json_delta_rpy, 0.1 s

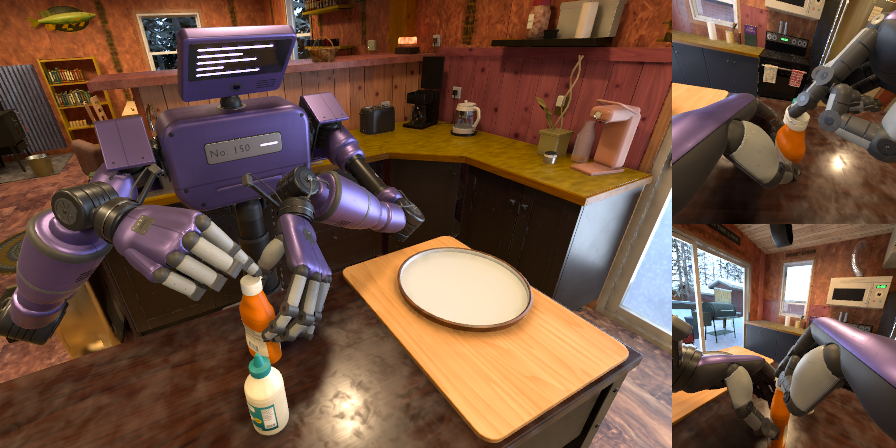R 738 -175 1197, 22 65 -72, 88 19 44, 0, tips 37 77 140, 31 83 218, 11 76 130, -17 70 116, -39 68 105. L 743 -171 1072, 16 -69 -71, -97 -22 0, 72, tips 27 -33 217, 37 -131 220, 7 -130 220, -22 -126 213, -48 -156 191. Camera 1319 -278 1595, -78 41 -48, 48 87 -5

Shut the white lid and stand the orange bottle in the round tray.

{"right": {"index": {"index_x": -0.7, "index_y": 1.2, "index_z": 0.3}}, "left": {"grip": 0.34}}
